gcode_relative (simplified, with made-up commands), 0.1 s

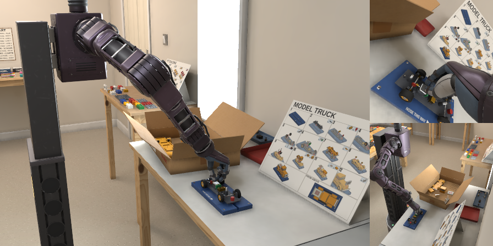R 392 -363 56, 0 0 -100, 100 0 0, 4, tips 13 33 104, 20 49 107, 6 49 106, -8 34 56, -18 33 50. Base. Camera -168 -1348 575, 40 87 -28, 91 -42 -1

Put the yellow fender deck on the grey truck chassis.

G91 G1 X-0.3 Y0.4 Z0.7 A0.0 B0.0 C0.0 S4.1
